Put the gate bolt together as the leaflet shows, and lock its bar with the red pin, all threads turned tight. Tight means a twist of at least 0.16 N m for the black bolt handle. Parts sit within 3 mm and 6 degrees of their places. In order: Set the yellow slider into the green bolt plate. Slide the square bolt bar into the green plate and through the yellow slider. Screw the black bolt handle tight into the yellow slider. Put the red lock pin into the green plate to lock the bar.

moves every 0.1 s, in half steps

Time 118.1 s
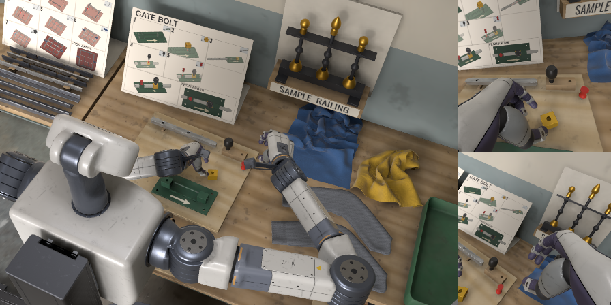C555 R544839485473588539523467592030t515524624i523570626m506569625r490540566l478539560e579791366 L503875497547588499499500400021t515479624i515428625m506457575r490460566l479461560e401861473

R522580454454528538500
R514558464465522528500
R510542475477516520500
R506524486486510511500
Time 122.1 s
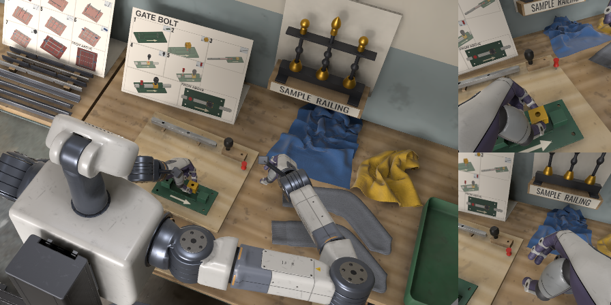C555 R547853476458588520543500590030t515524624i523570626m506569625r490540566l478539560e578792366 L493877481543588481460500409010t515471624i516436625m506455563r490457556l478458551e382859475

hold
hold
hold
L504508498
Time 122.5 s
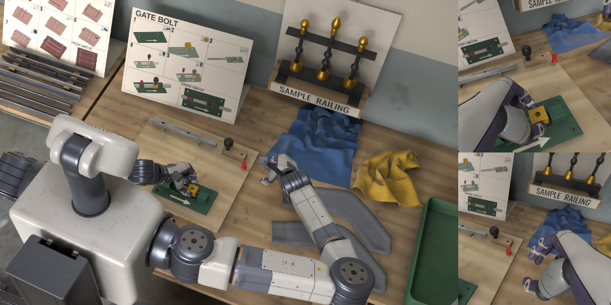C555 R547853476458588520543500590030t515524624i523570626m506569625r490540566l478539560e578792366 L493881480543588481458500409010t515471624i516436625m507455563r490457556l478458551e381860474

L506518495501500502500
L505524493
L505518496
L502512499
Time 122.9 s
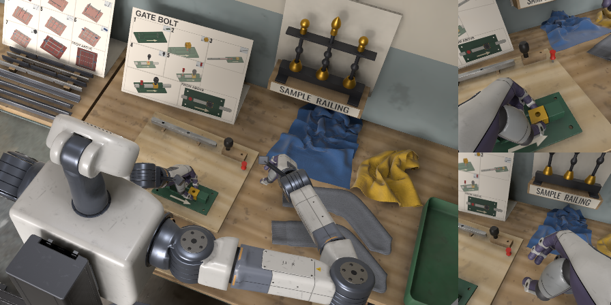C555 R547853476458588520543500590030t515524624i523570626m506569625r490540566l478539560e578792366 L494884479542589481458500409010t515471624i516436625m506455563r490457556l478458551e381861473

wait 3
Lt500490497i501509498
Lt500497499i500503499
Lt500501500i500499500
Lt500503500i500497500
